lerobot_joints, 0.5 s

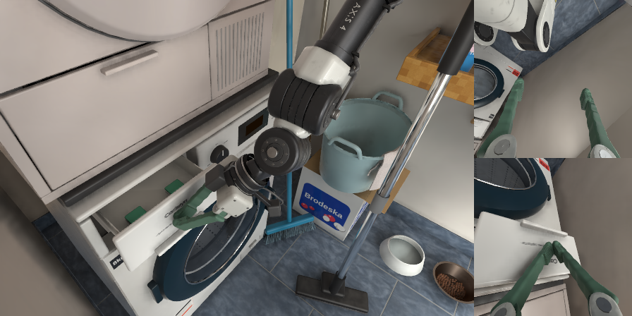R joints -37 131 31 105 -12 -32 131, 710 -414 801, 71 0 -71, 0 100 0, 0. L joints -38 5 -12 135 4 -29 -3, 174 202 648, 55 -17 -81, 14 98 -11, 124. Torso joints 341. Camera 635 -84 1283, -6 -72 -69, -100 7 2
{"right_j1.pos": -37.2, "right_j2.pos": 131.3, "right_j3.pos": 30.6, "right_j4.pos": 105.2, "right_j5.pos": -11.5, "right_j6.pos": -31.7, "right_j7.pos": 131.2, "right_grip.pos": 0, "left_j1.pos": -38.0, "left_j2.pos": 5.3, "left_j3.pos": -12.4, "left_j4.pos": 135.5, "left_j5.pos": 3.9, "left_j6.pos": -28.5, "left_j7.pos": -3.3, "left_grip.pos": 100, "t1.pos": 340.5}

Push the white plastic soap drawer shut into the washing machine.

{"right_j1.pos": -38.8, "right_j2.pos": 132.1, "right_j3.pos": 30.0, "right_j4.pos": 94.6, "right_j5.pos": -8.9, "right_j6.pos": -22.7, "right_j7.pos": 129.3, "right_grip.pos": 0, "left_j1.pos": -37.9, "left_j2.pos": 5.2, "left_j3.pos": -12.4, "left_j4.pos": 135.1, "left_j5.pos": 3.9, "left_j6.pos": -28.5, "left_j7.pos": -3.2, "left_grip.pos": 100, "t1.pos": 342.9}
